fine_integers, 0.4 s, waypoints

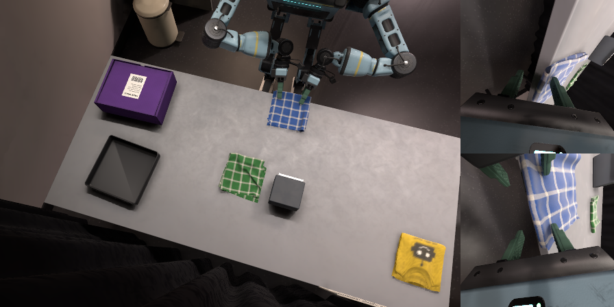R 488 7 791, 73 17 -66, 67 0 74, 55. L 491 110 791, 73 -22 -65, 67 1 74, 56. Base. Camera 1219 29 2142, -28 -12 -95, -27 96 -4
48776,728,79115,17018,18378,9340,5519,49145,10956,79085,17306,15861,5512,5556,0,0,0

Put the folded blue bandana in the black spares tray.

47480,720,78916,17059,18428,9298,5482,47881,10915,78883,17338,15899,5469,5524,9,0,0
